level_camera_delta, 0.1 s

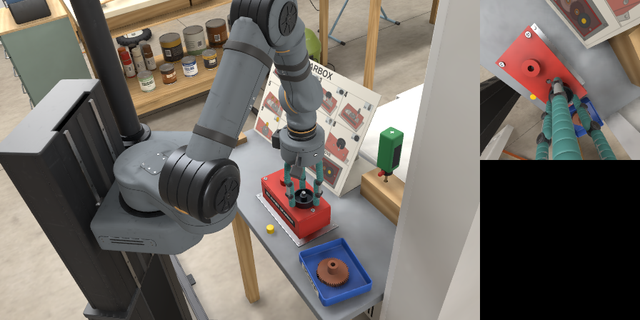R 72 768 752, 0 100 -1, 88 0 47, 53. Base. Camera 1722, -7 64 76, 99 11 0

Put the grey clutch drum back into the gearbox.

R500501500500500500513 B500500500
